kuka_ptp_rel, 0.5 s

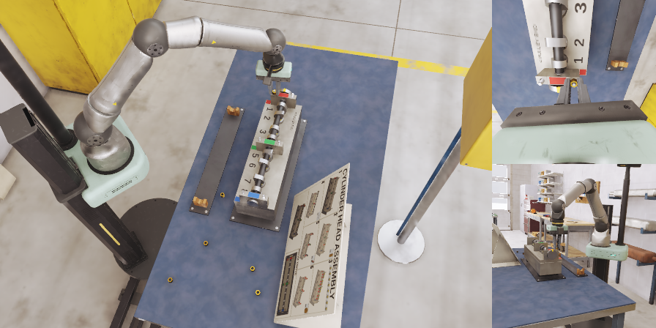R joints 16 38 0 80 0 62 -63, 615 -168 178, 0 0 -100, -73 69 0, 12. Torso joints 575. Base. Camera 64 -971 1347, 23 46 -86, 83 -55 -7

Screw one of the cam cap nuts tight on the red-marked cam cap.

PTP_REL {A1 -8.94, A2 0.91, A3 -14.21, A4 -0.02, A5 10.29, A6 0.54, A7 51.21}
GRIP(0.2)
SET_torso({t1 0.9})
